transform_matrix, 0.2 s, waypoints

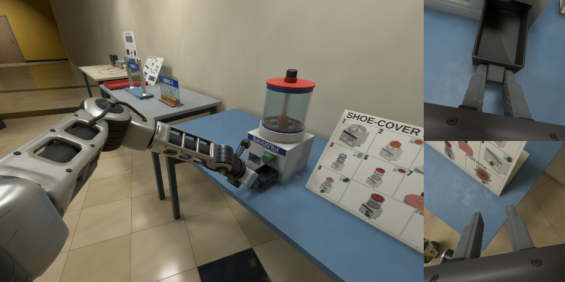R 586 -337 332, 36 23 -90, 54 -84 0, 30. L 621 250 43, 66 -19 -73, -27 -96 0, 21. Base. Head 36 28. Camera 114 54 481, 71 52 -47, 59 -81 0
right matrix: 0.760 0.540 0.362 0.586 0.487 -0.842 0.233 -0.337 0.430 0.000 -0.903 0.332; gripper: 0.030
left matrix: 0.703 -0.275 0.656 0.621 -0.199 -0.962 -0.190 0.250 0.683 0.003 -0.731 0.043; gripper: 0.021
base: 0.000 0.000 0.000
head: 0.628 0.490

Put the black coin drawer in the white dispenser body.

right matrix: 0.759 0.542 0.360 0.586 0.488 -0.840 0.237 -0.337 0.431 -0.004 -0.902 0.332
left matrix: 0.699 -0.270 0.662 0.654 -0.197 -0.963 -0.184 0.240 0.687 -0.002 -0.726 0.043; gripper: 0.000
head: 0.626 0.490
